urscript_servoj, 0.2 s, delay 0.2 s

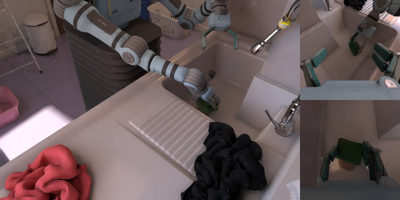R joints 57 -17 27 26 -76 101, 520 77 745, 2 59 -81, 100 -3 0, 68. L joints 28 31 116 65 -90 162, 472 185 926, 53 -59 -62, -74 -67 0, 120. Torso joints 243. Camera 857 -641 1457, -50 53 -69, 73 69 0
servoj([0.9897, -0.2996, 0.4658, 0.4550, -1.3184, 1.7615]) # right
rq_move(110) # right
servoj([0.4828, 0.5337, 2.0264, 1.1350, -1.5772, 2.8259]) # left
rq_move(0) # left
set_torso([0.243])

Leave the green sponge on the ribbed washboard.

servoj([0.9700, -0.3035, 0.5353, 0.4426, -1.3621, 1.7847]) # right
rq_move(112) # right
servoj([0.5039, 0.5368, 2.0291, 1.1429, -1.5938, 2.8412]) # left
set_torso([0.218])
